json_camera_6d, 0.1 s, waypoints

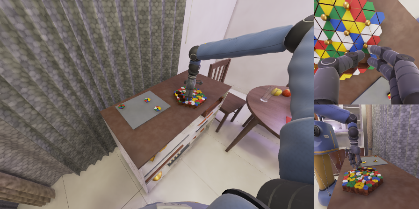R 260 -65 928, 0 76 65, -27 63 -73, 9, tips 0 -16 175, 15 17 177, -15 13 176. Base. Head -10 42. Camera 662, 0 -74 -67
{"arm": {"position": [0.260, -0.065, 0.928], "rotation": [0.963, 0.173, -0.208, -0.271, 0.627, -0.731], "gripper": 0.009, "thumb": [0.000, -0.016, 0.175], "index": [0.015, 0.017, 0.177], "middle": [-0.015, 0.013, 0.176]}, "base": [0.000, 0.000, 0.000], "head": [-0.175, 0.734]}

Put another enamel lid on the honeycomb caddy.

{"arm": {"position": [0.196, -0.061, 0.908], "rotation": [0.961, 0.183, -0.208, -0.277, 0.632, -0.724], "gripper": 0.014, "thumb": [0.000, -0.019, 0.176], "index": [0.015, 0.017, 0.177], "middle": [-0.015, 0.017, 0.178]}, "base": [0.000, 0.000, 0.000], "head": [-0.161, 0.731]}
